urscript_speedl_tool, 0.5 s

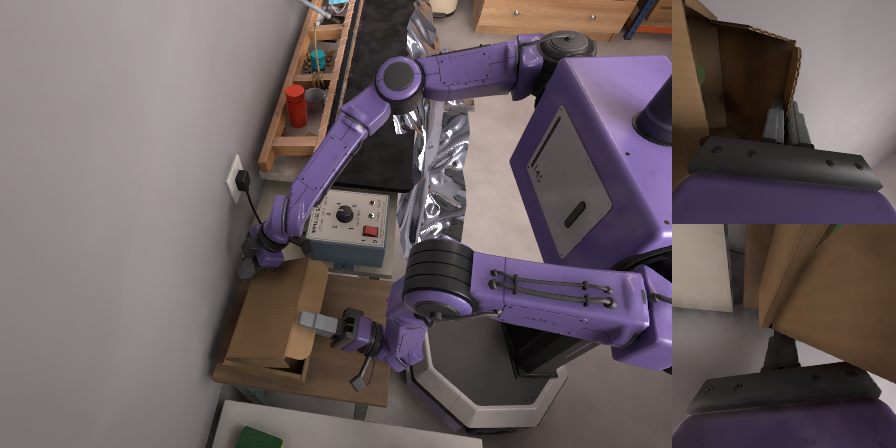R -221 825 416, -55 81 -20, 34 0 -94, 0. L -74 745 271, -93 -34 16, 33 -94 -6, 9. Camera 882, -1 83 55, 100 2 0

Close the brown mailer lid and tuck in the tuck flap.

speedl(in_tool([0.000, 0.000, 0.000, 0.00, 0.00, 0.00]), a=5) # right
rq_move(247) # right
speedl(in_tool([0.000, 0.025, -0.009, 0.62, 0.00, 0.00]), a=5) # left
rq_move(25) # left
